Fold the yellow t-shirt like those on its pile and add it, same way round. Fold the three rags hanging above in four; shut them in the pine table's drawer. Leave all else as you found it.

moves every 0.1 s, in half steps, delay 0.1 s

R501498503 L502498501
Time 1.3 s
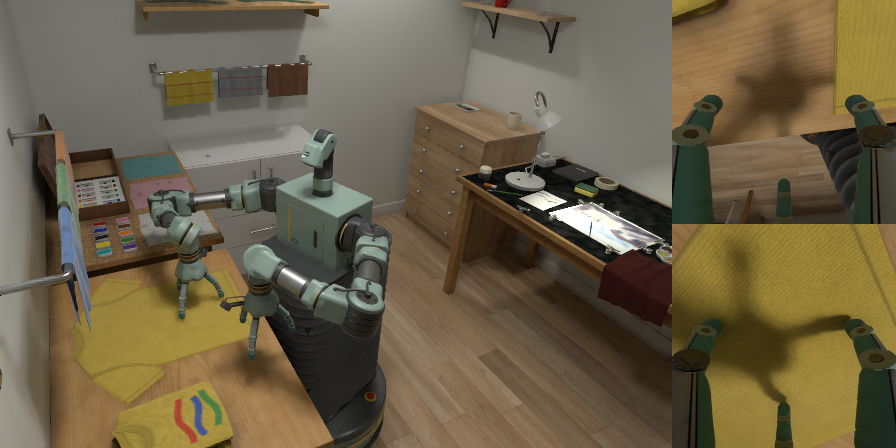C530 R401749552500600500575500433142t500418647i571541647m429541647e366700613 L462732496500600500426500567142t500582647i571459647m429459647e525685468

R492492504500502500500 L498488499499500504500
R480484508500504500500 L491472497497498509500
R459470516500508500500 L481446494492496518500
R440456522500512500500 L472422491489496526500
R424446527500516500500 L465406486486494531500
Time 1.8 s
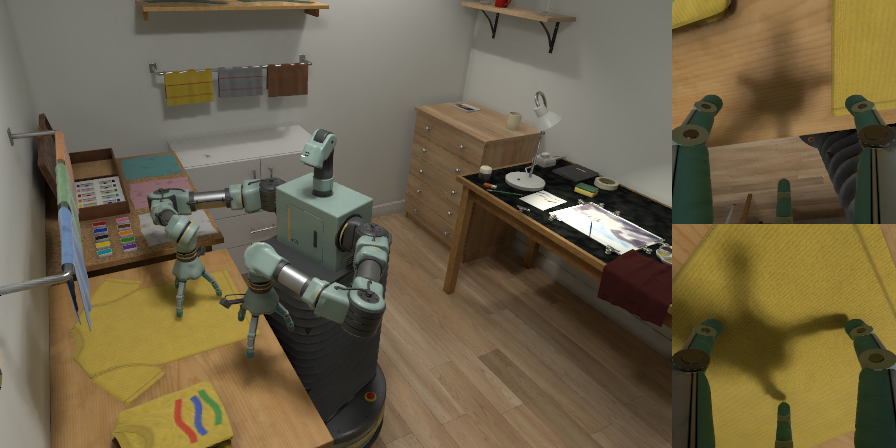C530 R398747554500600500573500432142t500418647i571541647m429541647e365698617 L460727495494600498425497566142t500582647i571459647m429459647e526682468

R417442529500516500500 L461398485484494535500
R412440532500518500500 L459396482484494537500
R412440532500518500500 L459394482486494537500
R412440532499518502500 L459394482486494537500
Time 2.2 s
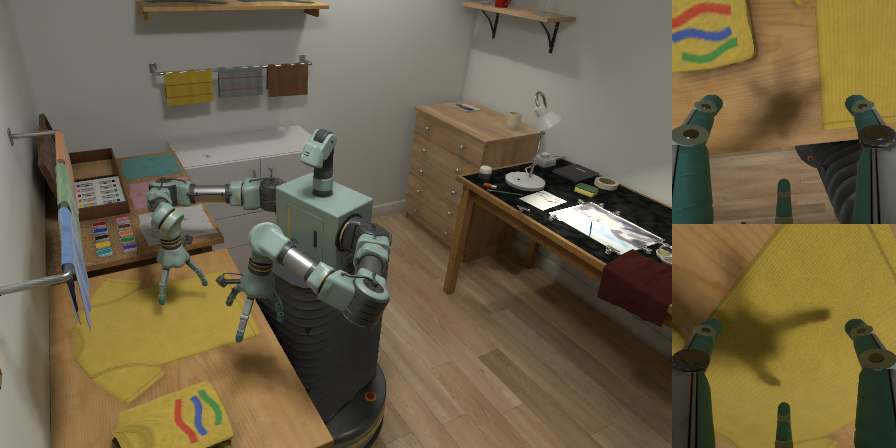C530 R384738558501600500566500425142t500418647i571541647m429541647e365692626 L453712493476597489424489564142t500582647i571459647m429459647e527675469

R414440531499518502500 L459394482486494537500
R414440531499516502500 L459394482484494537500
R414440531500518500500 L459394482484494537500e494476506
R414440531500518500500 L459396482484494537500
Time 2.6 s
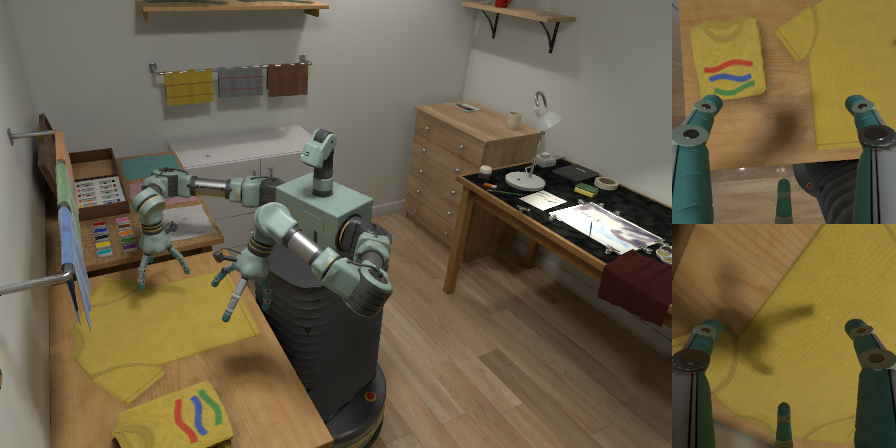C530 R370729563500600500559499419142t500418647i571541647m429541647e365685632 L446695489458589481425479563142t500582647i571459647m429459647e528670471

R414440531502518501500 L459396482485494539500
R412440530501516503500 L459396482485494539500
R414440531501516503500 L459396482485494539500
R421446529499516502500 L463404484487494534500
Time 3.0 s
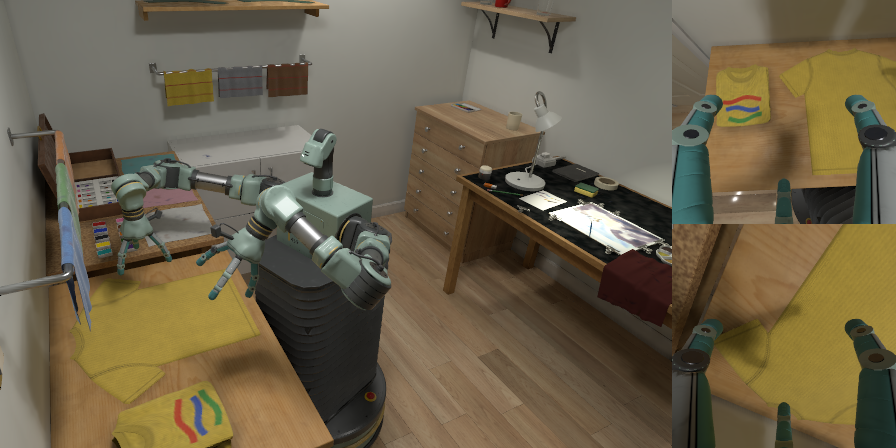C530 R354719568500600500550500414142t500418647i571541647m429541647e366679635 L438677486440575471429468563142t500582647i571459647m429459647e526666472

R436454523499514502500 L470420488489494528500
R456466517 L480444491491496520500
hold
R492490504500502500500
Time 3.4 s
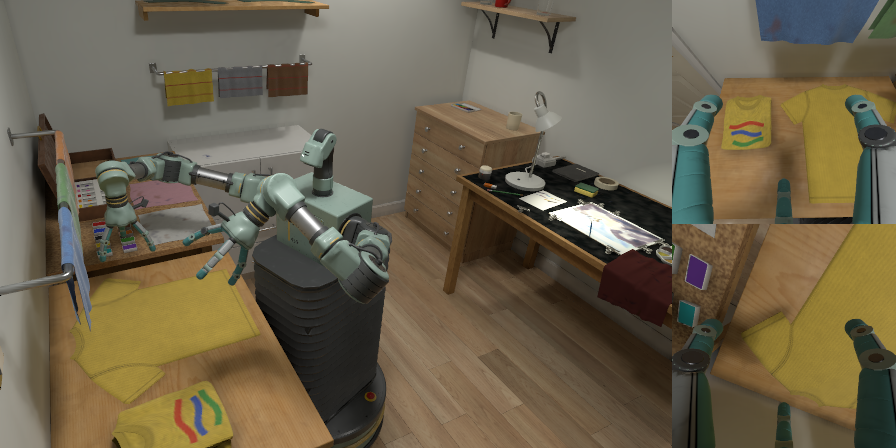C530 R346714571500600500545500411142t500418647i571541647m429541647e367675636 L433667484432566466432462563142t500582647i571459647m429459647e525664473

hold
hold
hold
hold
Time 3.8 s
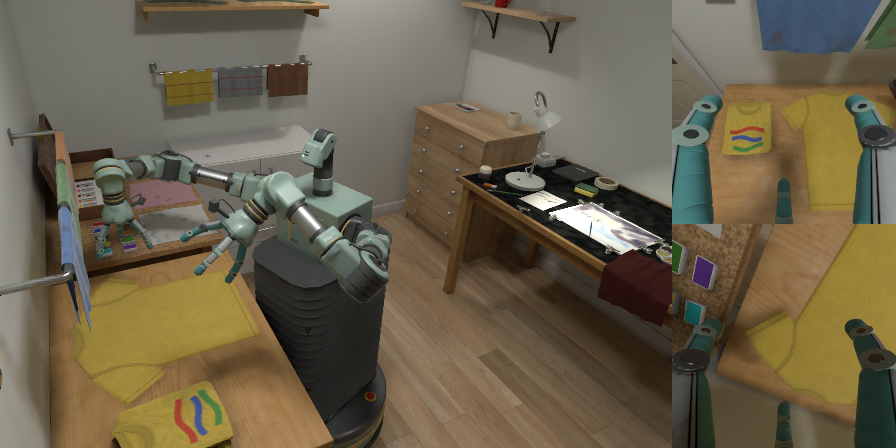C530 R345713571500600500545500410142t500418647i571541647m429541647e367675636 L433666484431564466433462563142t500582647i571459647m429459647e525664473

hold
R504496501
R506494500 L506496500
hold
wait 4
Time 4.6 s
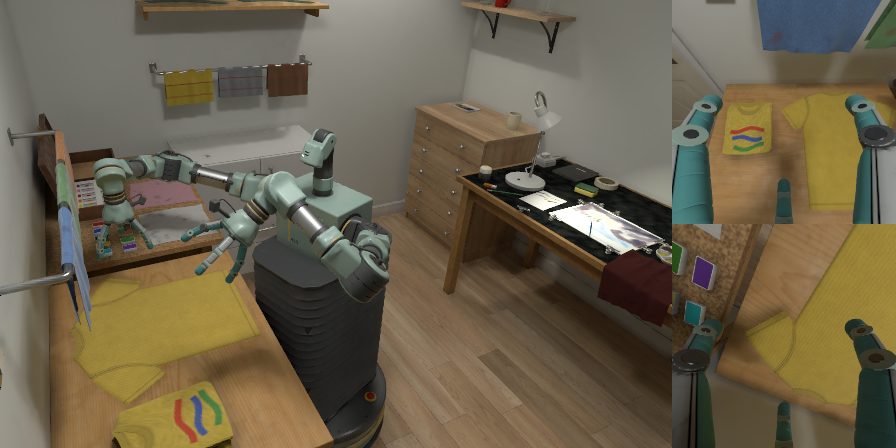C530 R345713571500600500545500410142t500418647i571541647m429541647e367675636 L433666484431564466433462563142t500582647i571459647m429459647e525664473

R503496499 B500500499
R504496493 B500501497
R504496489500498500500 B500501494
R506496481500496500500 B500501491
R506498477500494500500 B501502489
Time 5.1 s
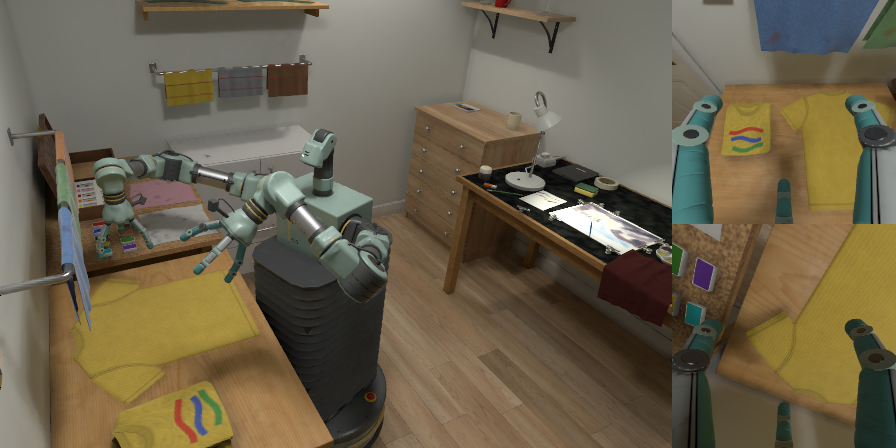C530 R346713572500600500544500410142t500418647i571541647m429541647e367674636 L432666485431564467434462564142t500582647i571459647m429459647e524664472

R505498472500494500500 B501502487
R507498465499492502500 B501503485
R509496459499492502500 B501503484
R510496457499490502500 B501503482
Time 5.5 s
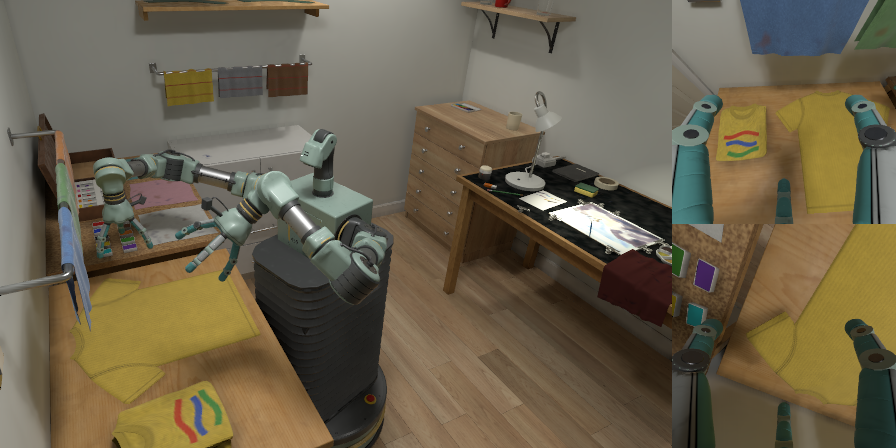C530 R345713572500600500544500410142t500418647i571541647m429541647e369674636 L427666487429564470437462567142t500582647i571459647m429459647e519664470

R510496451500490500500 B501503480
R509498448500488500500 B501503479
R510498444500488500500 B501504478
R511498442500488500500 B501504477
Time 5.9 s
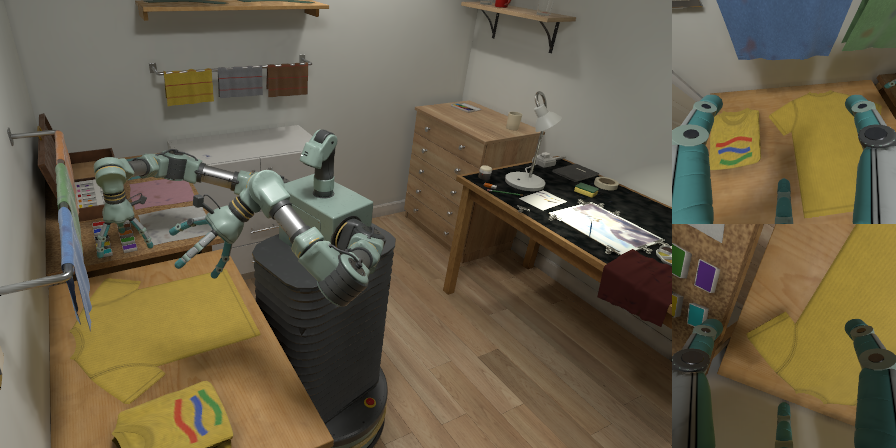C530 R345713572500600500544500410142t500418647i571541647m429541647e372673635 L421666490428564474440462571142t500582647i571459647m429459647e512664469

R511496441500488500500 B501504475
R514496439500486500500 B501504475
R512496439500486500500 B501504475
R512498439500486500500 B501504476
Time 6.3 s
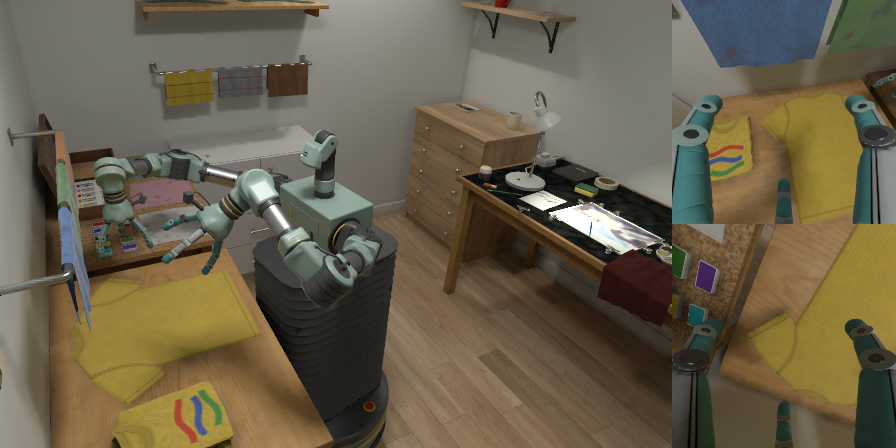C530 R345713573500600500544500410142t500418647i571541647m429541647e376672634 L415666495426564479446462575142t500582647i571459647m429459647e503663467

R512498439499488502500 B501504476
R511498441499488502500 B501504476
R511496441499488502500 B501504476
R511496442500488500500 B501504477
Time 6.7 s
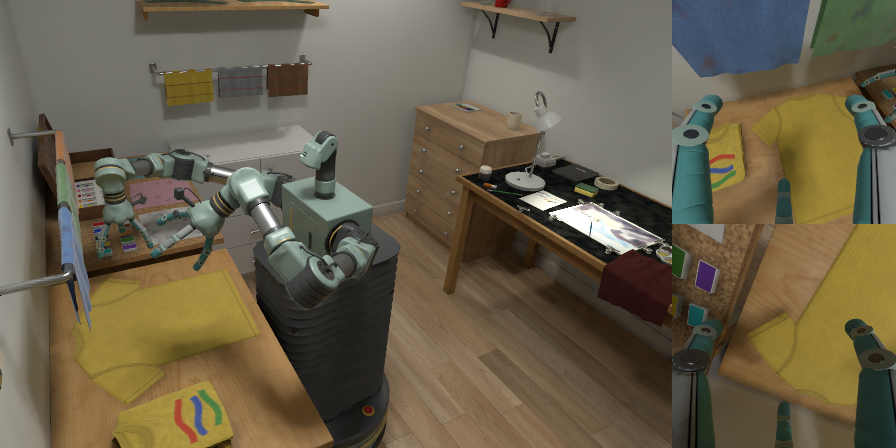C530 R345713572500600500544500410142t500418647i571541647m429541647e379671632 L408666500425564484451462578142t500582647i571459647m429459647e495663466

R509496446500488500500 B501504479
R511498449500488500500 B501503481
R509498453500490500500 B501503482
R510498457500490500500 B501503483
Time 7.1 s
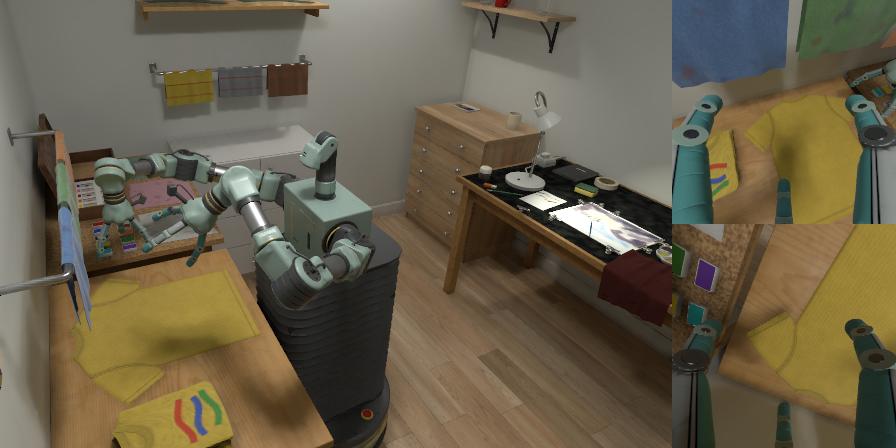C530 R345713572500600500544500410142t500418647i571541647m429541647e382670630 L403666504424564489456462581142t500582647i571459647m429459647e487663465

R508498463500492500500 B501503485
R509496467499492502500 B501502487
R507498473 B500502490
R505498478499496502500 B500501492
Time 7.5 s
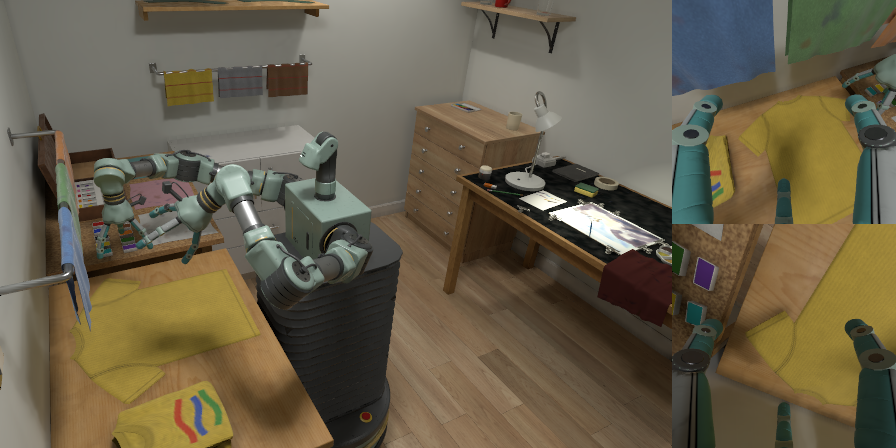C530 R345713571500600500544500410142t500418647i571541647m429541647e385670628 L400666507424564492459462583142t500582647i571459647m429459647e483663465

R505498485500496500500 B500501494
hold
R501498496 B500500499
hold
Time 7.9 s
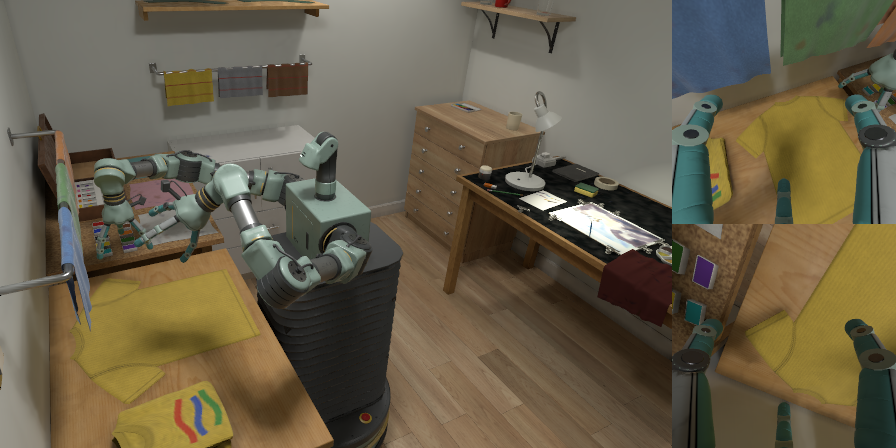C530 R345713570500600500545500411142t500418647i571541647m429541647e385670627 L399666508424564493460462583142t500582647i571459647m429459647e481663465

hold
R504496501
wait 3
R501502503t500502500i499499500m501499500 L504508514499500496500t500498500i498501500m502501500
R501506504500498500500t500510500i492495500m508495500 L506522532499502491500t500490500i491505500m509505500
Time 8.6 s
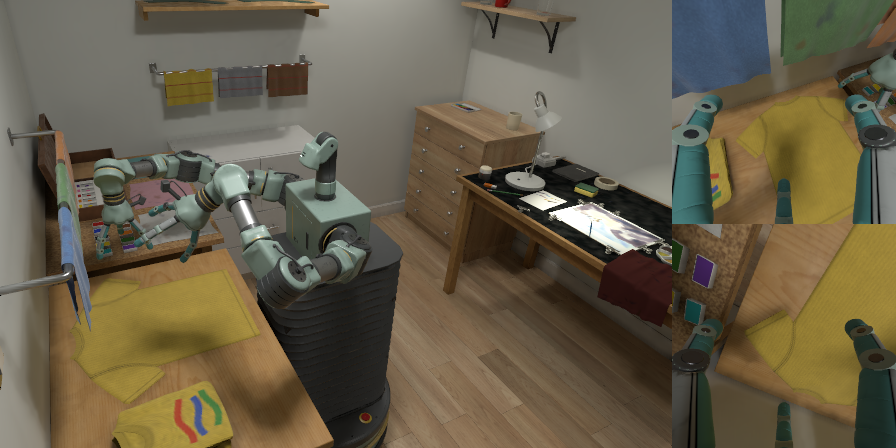C530 R346713570500600500545500411142t500418647i571541647m429541647e385670627 L399666508424564493460462583142t500582647i571459647m429459647e481663465

R501514504t500512500i490494500m510494500 L511542556499504485500t500488500i490506500m510506500
R498520506499496502500t500510500i491495500m509495500 L514556574496506480500t500490500i490506500m510506500
R498524506499496502500t500507499i491495499m509495499 L516566585497506476500t500493500i491505500m509505500
R496524507499496502500t500506500i491495500m509495500 L517572590496506473500t500494500i490506500m510506500
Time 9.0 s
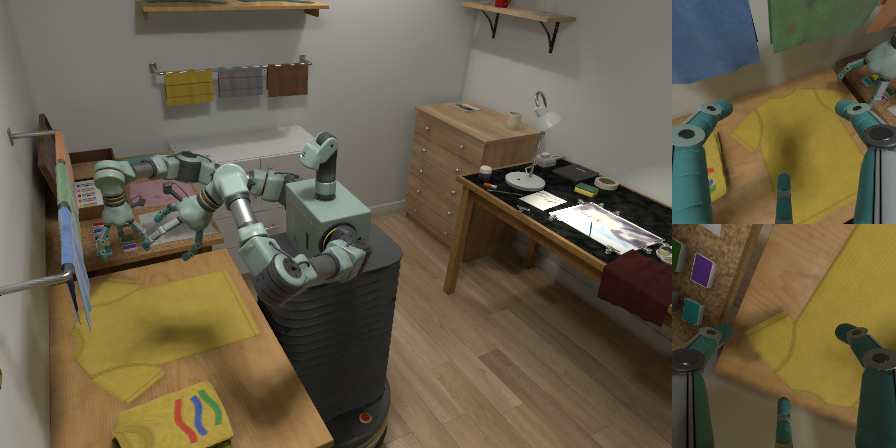C530 R345715571500600500546501411122t500431647i560534647m440534647e385672628 L401673516429570494459466584121t500569647i559466647m441466647e476662469

R496524507499496502500t500505500i491495500m509495500 L516572592497506472500t500495500i490506500m510506500
R496524505499494502500t500506500i490494500m510494500 L516574592497506472500t500494500i490506500m510505500
R496526505t500507500i490494500m510494500 L516572592497506472500t500493500i490506500m510506500
R496524505497494501500t500508500i490494500m510494500 L517574590495506469500t500492500i490506500m510506500
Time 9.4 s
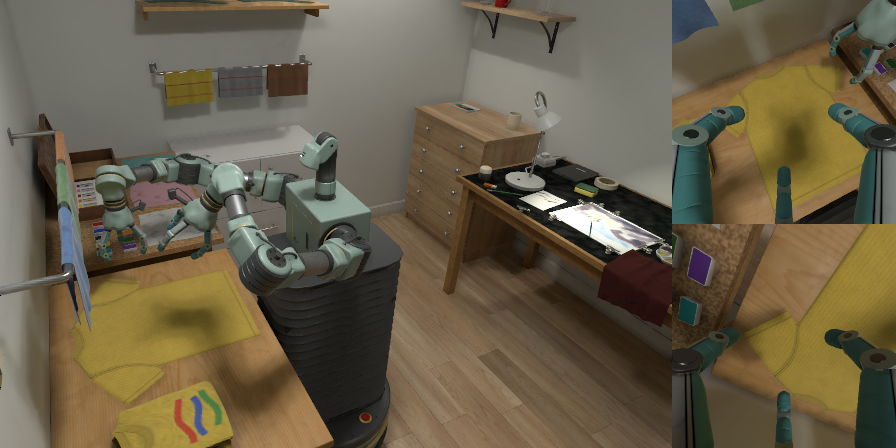C530 R344720572499600500549501413098t500439647i548527647m452527647e384675629 L403685530440580494457474586097t500561647i547473647m453473647e466661476

R496524505497494501500t500508500i490494500m510494500 L517574590495508469500t500492500i490506500m510506500
R496524505t500508500i490494500m510494500 L517574590496508467500t500491500i490506500m510506500e428520567
R496526505499494502500t500508500i489494500m511494500 L517574590496508467500t500491500i489506500m511506500
R495526503499494502500t500509500i489494500m511494500 L515576589497508465500t500491500i489506500m511506500
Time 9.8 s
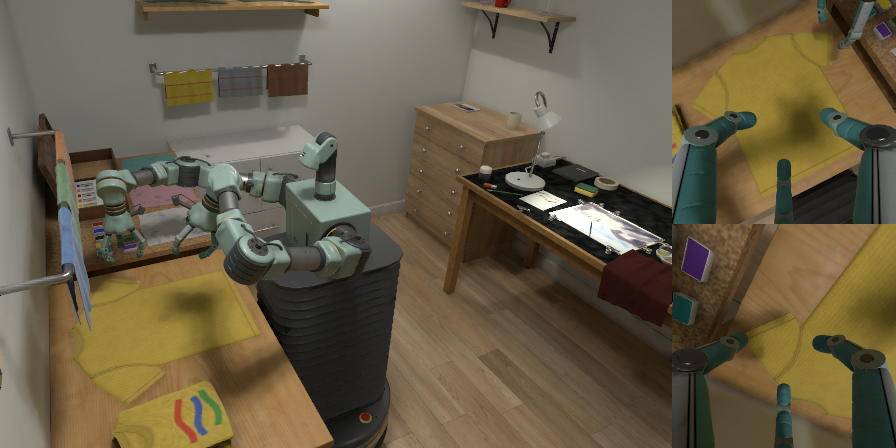C530 R343724572498600499551500414073t500449647i536521647m464520647e383678631 L406697545454589494457484589072t500550647i535480647m465480647e456663487

R493526502499492502500t500512500i495497500m505497500 L515576589495508463500t500488500i490506500m510506500
R493528502t500512500i495497500m505497500 L516576587496508461500t500488500i495503500m505503500
R492528504499494502500t500512500 L516576585495508463500t500487500i496502500m504502500
R491528503499492502500t500503499i494497498m506497498 L517576583499508466500t500497499i497501499m503502499
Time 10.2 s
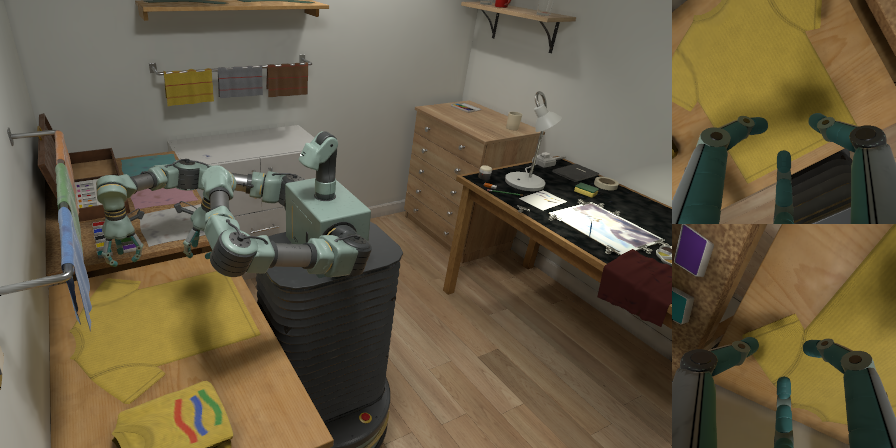C530 R341729573497600499554500416049t500465647i527515647m473515647e383681631 L409711560476597493458496591045t500534647i525486647m475486647e445667499

R491528503499492502500t500510497i485491494m515491494 L517578583501504473500t500493498i490506496m510506496
R489530501499492502500t500503499i497499499m503499499 L517578582504500480500t500496500i500500499m500500499e455566567
R487530500499492502500t500509499i493496498m507496498 L517580582505498485500t500494499i495503498m505503498e458576562
R484532497499492502500t500499502i508505503m492505503 L517580582506496487500t500490497i490506496m510506496
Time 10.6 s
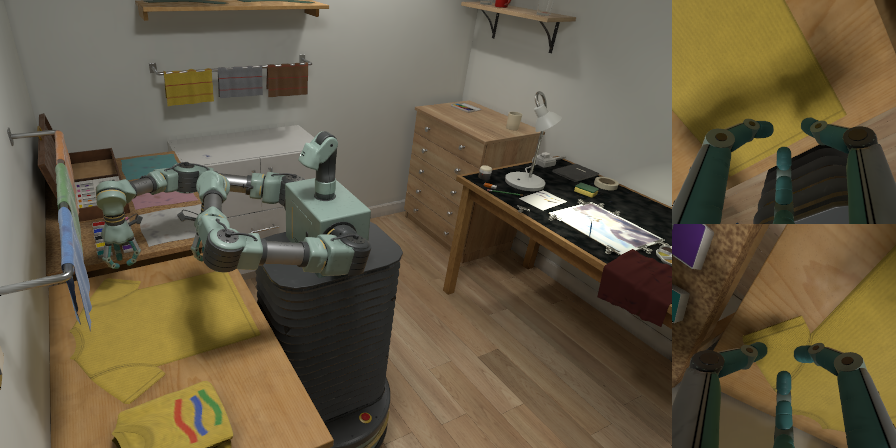C530 R339734573497600498558500418032t500471645i519511644m481511644e382684631 L411722572488599494460501592034t500529646i520488645m480489645e438676511

R482532496499490502500 L515582581508496488500t500499500i501500501m499500501
R478534495501490503500 L516582579508494488500i507496503m493496503
R478530495501490503500 L514572566509494486500t500504502
R480526496501492503500 L512558552508496488500
